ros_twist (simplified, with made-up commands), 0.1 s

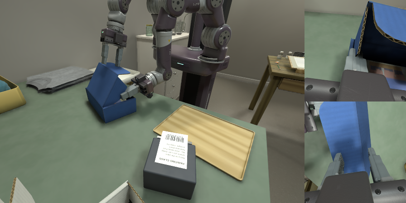R 512 -6 204, 33 14 -93, 94 -1 33, 51. L 525 103 96, 97 -1 -23, -1 -100 0, 2. Base. Camera 760 574 379, -55 -66 -52, -78 63 2

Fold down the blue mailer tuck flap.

right_twist: {linear: {x: 0.031, y: 0.006, z: -0.101}, angular: {x: 0.05, y: 0.13, z: -0.01}}
right_gripper: {position: 0.057}
left_twist: {linear: {x: 0.001, y: -0.004, z: 0.001}, angular: {x: 0.00, y: 0.00, z: 0.00}}
left_gripper: {position: 0.000}
cmd_vel: {linear: {x: 0.000, y: 0.000}, angular: {z: 0.00}}
